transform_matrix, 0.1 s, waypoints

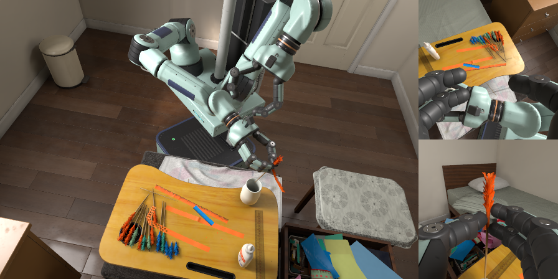R 239 604 537, -8 98 -20, 100 8 0, 2, tips 0 -13 177, 15 12 178, -15 11 178. L 296 485 743, 57 1 -82, 35 -91 22, 54, tips 0 39 163, 15 -38 165, -15 -38 165. Camera 756 863 1325, -41 -45 -79, -81 58 9
right matrix: -0.013 0.997 -0.075 0.239 0.195 0.076 0.978 0.604 0.981 -0.002 -0.195 0.537; gripper: 0.002; thumb: 0.000 -0.013 0.177; index: 0.015 0.012 0.178; middle: -0.015 0.011 0.178
left matrix: 0.747 0.348 0.566 0.296 0.414 -0.910 0.014 0.485 0.520 0.223 -0.825 0.743; gripper: 0.054; thumb: 0.000 0.039 0.163; index: 0.015 -0.038 0.165; middle: -0.015 -0.038 0.165

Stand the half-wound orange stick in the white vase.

right matrix: -0.012 0.997 -0.076 0.239 0.194 0.077 0.978 0.603 0.981 -0.002 -0.195 0.508; gripper: 0.000; thumb: 0.000 -0.004 0.173; index: 0.015 0.005 0.176; middle: -0.015 0.005 0.175
left matrix: 0.751 0.359 0.554 0.296 0.422 -0.907 0.016 0.484 0.508 0.222 -0.832 0.743; thumb: 0.000 0.039 0.164; middle: -0.015 -0.037 0.165
